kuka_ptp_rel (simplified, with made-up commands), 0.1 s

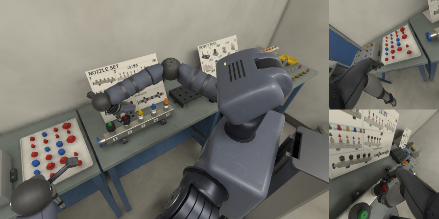R joints 102 -2 -106 69 93 -114 157, 538 -19 125, 0 0 -100, -1 -100 0, 33, tips 15 22 124, 25 69 125, 6 70 126, -10 42 56, -22 42 51. L joints 23 64 4 121 63 -94 26, 471 390 168, 0 0 -100, -100 0 0, 96, tips 15 12 123, 21 -106 124, 4 -106 125, -13 -107 122, -28 -104 102. Torso joints 646. Base. Camera 56 359 761, 39 -60 -70, -83 -56 1

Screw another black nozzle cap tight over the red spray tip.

R: PTP_REL {A1 0.04, A2 0.01, A3 -0.05, A4 0.19, A5 -0.18, A6 0.07, A7 -0.21}
R: GRIP(17.9)
R: SET_thumb({thumb_x -1.8, thumb_y -11.1, thumb_z 3.0})
R: SET_index({index_x 1.8, index_y 6.0, index_z 1.0})
R: SET_middle({middle_x 0.0, middle_y 6.0, middle_z 2.0})
